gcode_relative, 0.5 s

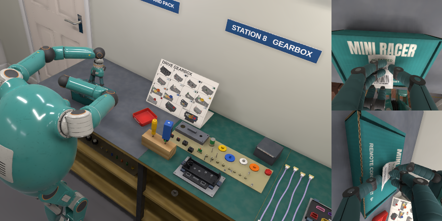R 480 167 109, 74 4 -68, 66 19 73, 19, tips 0 -19 145, 12 17 147, -12 17 147. L 538 157 94, -22 -2 -97, 9 -100 0, 3, tips 0 11 146, 12 -8 146, -12 -10 147. Base. Camera -579 -1009 1273, 67 38 -64, 55 -83 9

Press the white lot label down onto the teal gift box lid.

T1 G91 G1 X-15.5 Y-1.8 Z1.1 A0.0 B0.0 C0.0 S19.2
T2 G91 G1 X0.0 Y0.0 Z0.0 A0.0 B0.0 C0.0 S9.2
T2 M100 (index) 0.0 -2.0 0.1
